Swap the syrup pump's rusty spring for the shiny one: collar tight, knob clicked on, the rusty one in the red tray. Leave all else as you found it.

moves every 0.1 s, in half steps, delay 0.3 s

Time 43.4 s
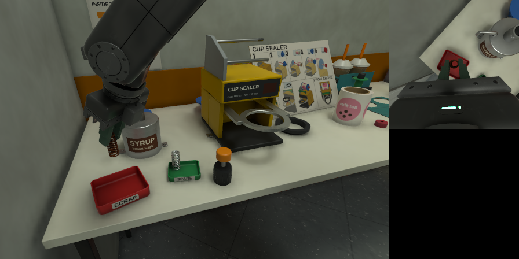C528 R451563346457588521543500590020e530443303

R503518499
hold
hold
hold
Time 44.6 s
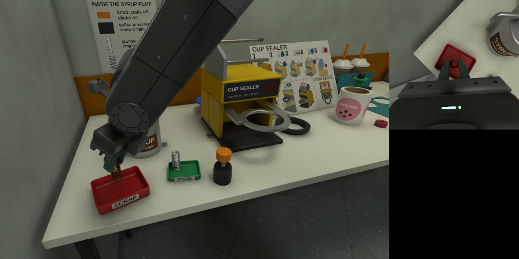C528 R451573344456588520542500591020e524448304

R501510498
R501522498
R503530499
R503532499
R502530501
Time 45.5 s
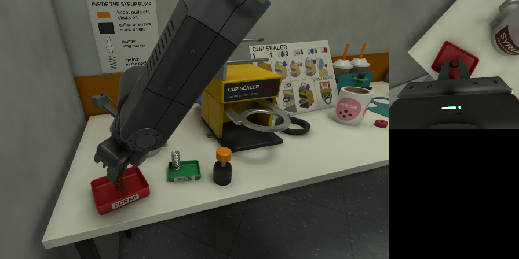C528 R451582345456588520542500591020e520455307

hold
R503498499500500500528
hold
hold
hold
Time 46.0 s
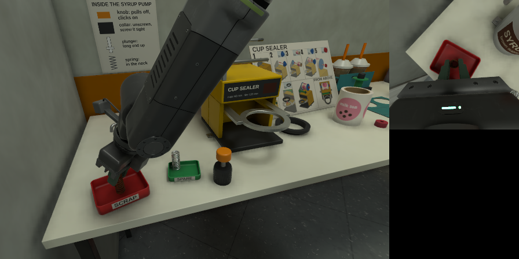C528 R451583344456588520542500591020e519455307

hold
hold
hold
hold
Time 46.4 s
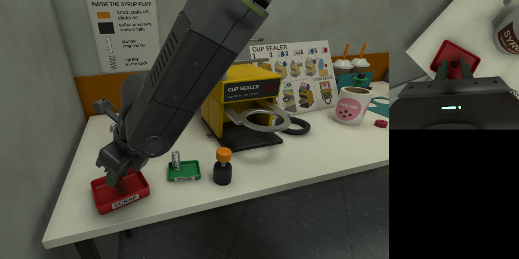C528 R451583344456588520542500591048e519455307

R502490501
R502476501
R503456499500500500512
R504434498500498500500
R517430507499496497500
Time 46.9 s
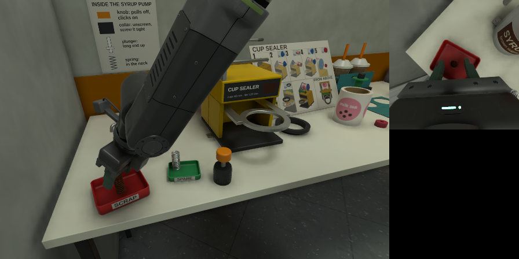C528 R451582345456588520542500591048e520454307

R538438523499494497500
R558456539499494497500
R573476549499496497500
R578490553498496496500
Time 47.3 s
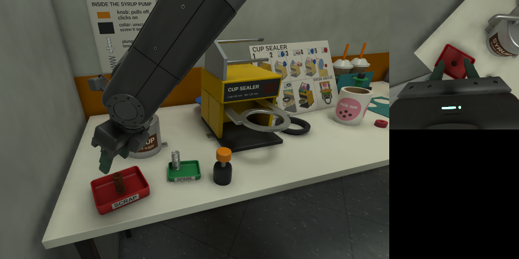C528 R452570345456588519540500592057e527446304

R579498554498494496500
R576502552499494497500
R570506547499496497500
R553510536499496497500
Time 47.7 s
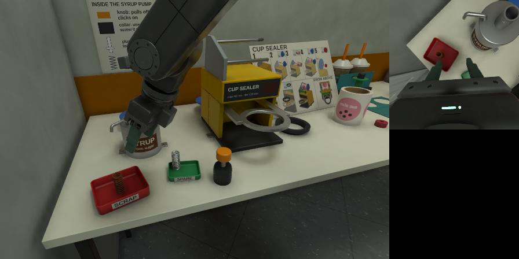C528 R468564357458589516536500593060e539438312

R531518521
R516518508
hold
hold
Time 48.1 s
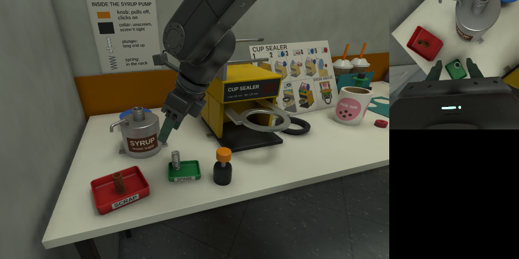C528 R481566366458590514533501594060e543438318

hold
hold
hold
hold
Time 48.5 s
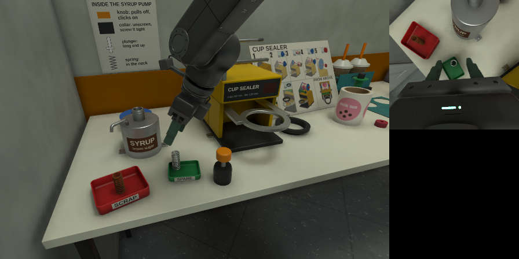C528 R483568367459590514533500594060e542438319

hold
R501500498
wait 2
R501498498
hold
R501500498
R501512498
R499524497
R499534497
R501538496
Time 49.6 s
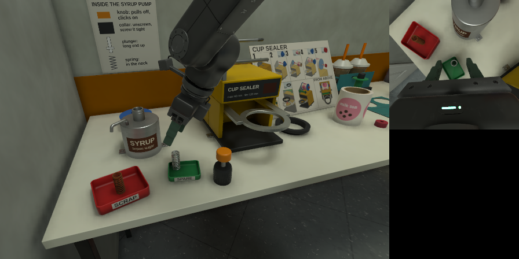C528 R482568366459590514533500594060e542439319

R501538496
R501534498
R503530499
R502524501
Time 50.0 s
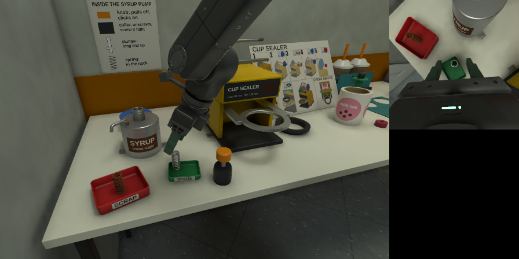C528 R482576366459590514533500594060e537444321

R501514498
R501502498
hold
R502498501500498500460
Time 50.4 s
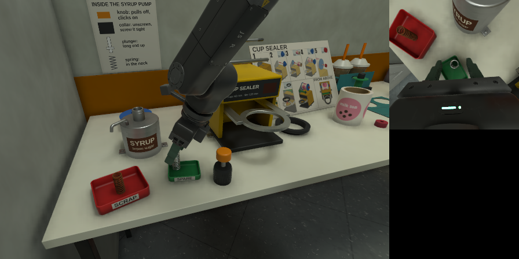C528 R482583366459590514533500594060e534447323

R500498500500500500460
R501498498500500500460
hold
R503498499500500500460
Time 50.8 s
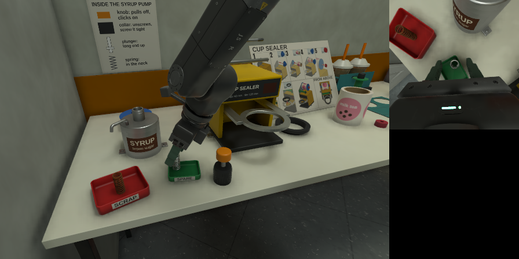C528 R482583366459590514532500595060e534447324

R502498501500500500474
hold
hold
R501500498
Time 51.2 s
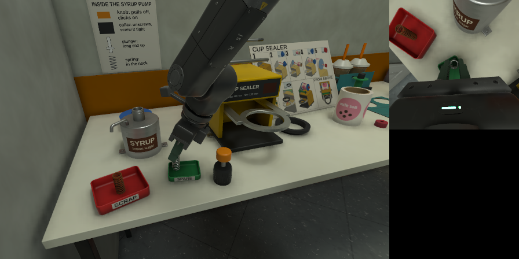C528 R482583365459590514532500595021e534447323

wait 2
R501482498
R501464498
R503440499500502500500
R503422499500504500500
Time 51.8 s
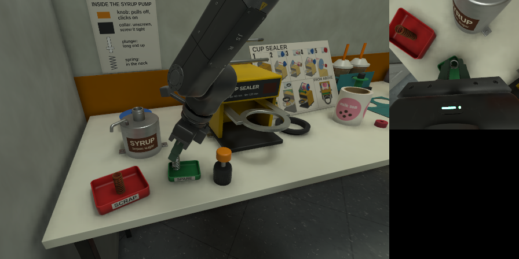C528 R482583366459590514532500595021e534447324

R503408499500506500500
R500402500500508500500
R496402507500508500500
R485406514500510500500
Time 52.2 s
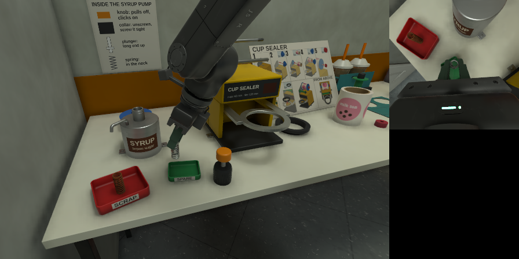C528 R482571366459590514534500594021e540440319

R470420530500510500500
R452436545500510500500
R439460558500510500500
R432480565502508501500
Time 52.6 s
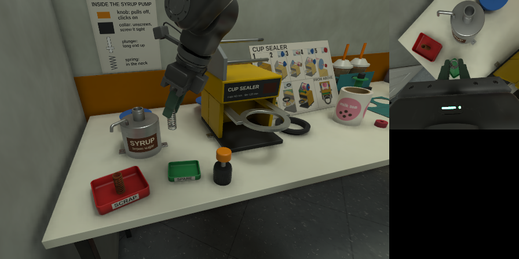C528 R481549367460590517540500592021e551430312

R431494567502508501500
R433500563502508501500
R443514556502508501500
R456526543502508501500
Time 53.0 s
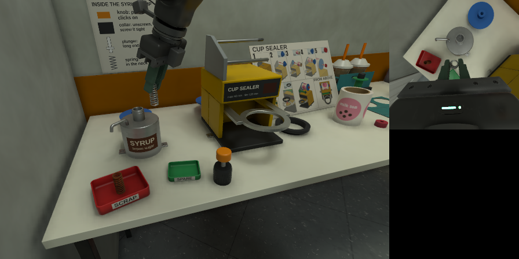C528 R466540381462590520547500588021e543437318

R477530523
R494528505499502502500
R502516497
hold
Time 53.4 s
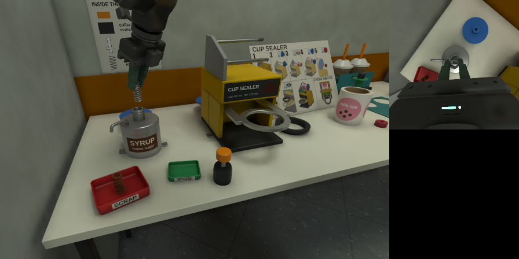C528 R454544393463590523552500585021e535447324

hold
hold
hold
R502506501
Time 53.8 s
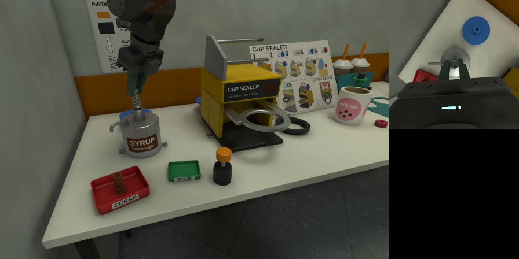C528 R454547393463590522553500585021e534448325

R502512501
R501516498
R501516498
R501520498502500501500
R503526499
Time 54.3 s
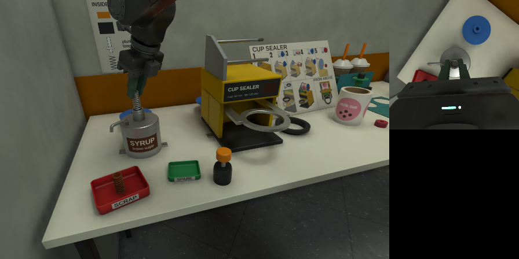C528 R454549393463590522553500585021e533448325

R503528499
R503524499
R501512498
R501502498
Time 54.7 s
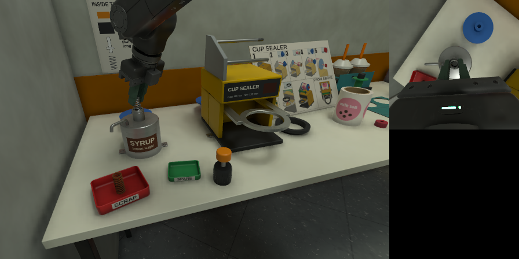C528 R454556393463590523553500585021e531451326

hold
hold
R501500498500500500528
hold
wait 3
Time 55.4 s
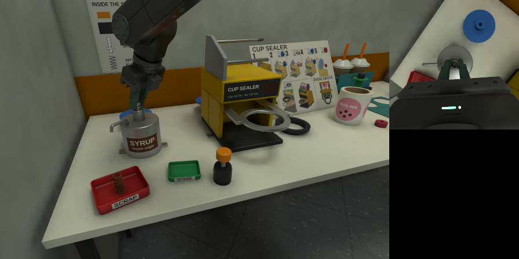C528 R454557393463590523553500585020e531452326

hold
R506488499
R509472497
R521454487499500497536
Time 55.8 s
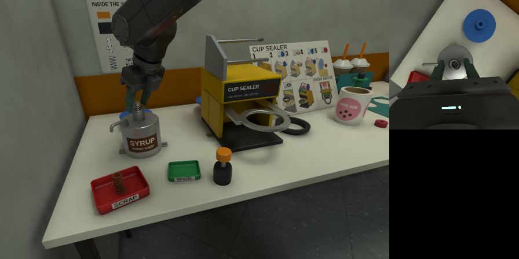C528 R453558393463590523553500585049e531452326

R540444474496500495500
R563448461495496489500
R581466451496488485500
R589484444497484483500
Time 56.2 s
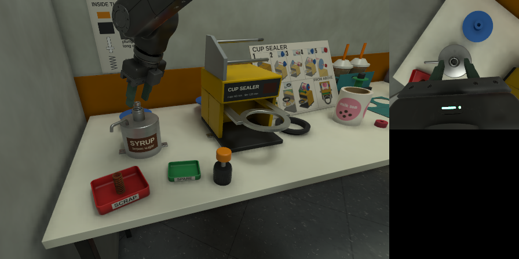C528 R456552391463590523553500585049e533448325

R591498441498482482500
R592504439498480482500
R594506440495480482500
R595506441494482484500
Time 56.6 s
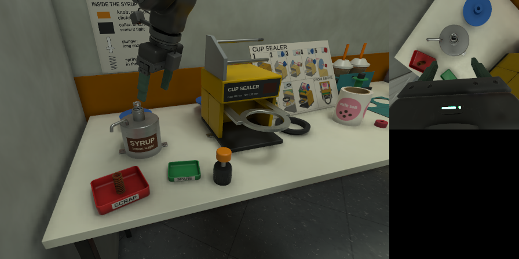C528 R472545381471594518546497589084e544437318

R593506442494482484500
R590518442493480481500
R585538446492480480500
R568558457491482482500
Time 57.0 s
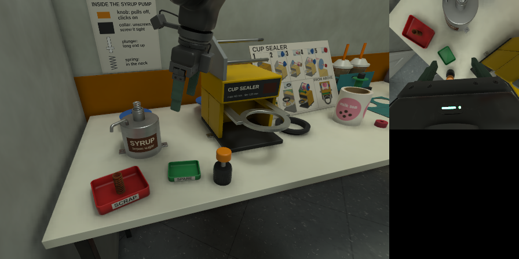C528 R492546368481597512532495595085e554429312

R546572471491482484500
R526572484493480486500
R512554493497480491500
R504530498498484496500
